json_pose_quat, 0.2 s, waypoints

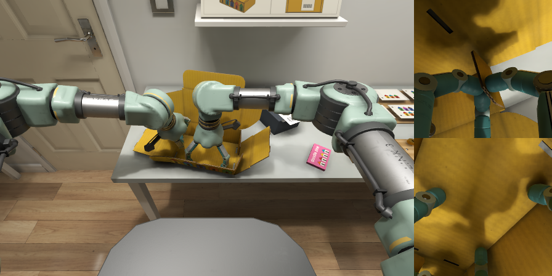R 497 -4 16, 1 1 -100, -99 16 0, 102, tips 0 -54 146, 54 31 145, -55 28 146. L 569 96 44, 49 -12 -86, 24 97 0, 1, tips 0 11 131, 5 -4 130, -6 -5 130. Base. Head 0 47. Camera 102 0 530, 68 0 -73, 0 -100 0
{"right": {"position": [0.497, -0.004, 0.016], "rotation": [0.007, -0.648, 0.762, 0.003], "gripper": 0.102, "thumb": [0.000, -0.054, 0.146], "index": [0.054, 0.031, 0.145], "middle": [-0.055, 0.028, 0.146]}, "left": {"position": [0.569, 0.096, 0.044], "rotation": [0.259, 0.116, 0.958, -0.033], "gripper": 0.001, "thumb": [0.000, 0.011, 0.131], "index": [0.005, -0.004, 0.130], "middle": [-0.006, -0.005, 0.130]}, "base": [0.000, 0.000, 0.000], "head": [0.000, 0.821]}

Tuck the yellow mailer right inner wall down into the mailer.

{"right": {"position": [0.494, -0.007, -0.001], "rotation": [0.000, -0.644, 0.765, -0.001], "gripper": 0.072, "thumb": [0.000, -0.046, 0.146], "index": [0.032, 0.019, 0.146], "middle": [-0.042, 0.025, 0.148]}, "left": {"position": [0.567, 0.097, 0.040], "rotation": [0.254, 0.115, 0.960, -0.033], "gripper": 0.011, "thumb": [0.000, -0.007, 0.116], "index": [-0.015, 0.009, 0.108], "middle": [0.015, 0.008, 0.108]}, "head": [-0.002, 0.821]}
